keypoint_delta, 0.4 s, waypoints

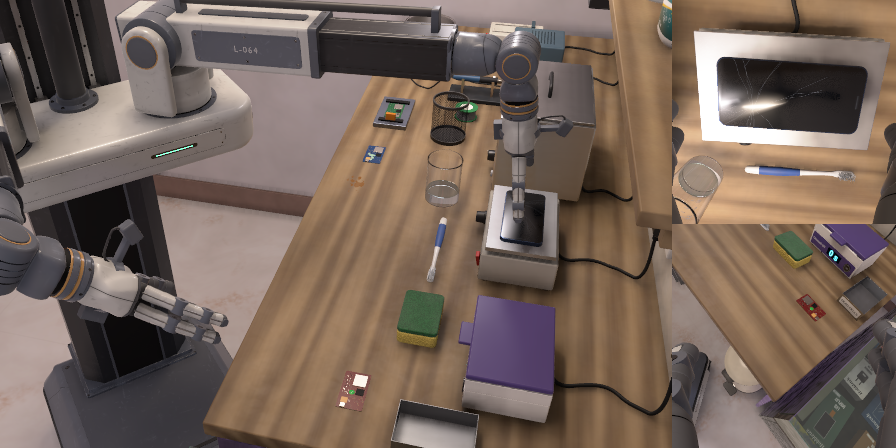R -203 649 670, 70 64 33, 59 -24 -77, 126, tips 0 -75 146, 12 74 147, -12 74 147. L 315 710 1021, 16 99 -2, -24 2 -97, 126, tips 0 84 140, 12 -83 141, -12 -83 141. Camera 852, -1 61 79, 100 1 0

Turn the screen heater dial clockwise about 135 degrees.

R500500500 L472506506523502511518489501t500487505i500515505m500517506
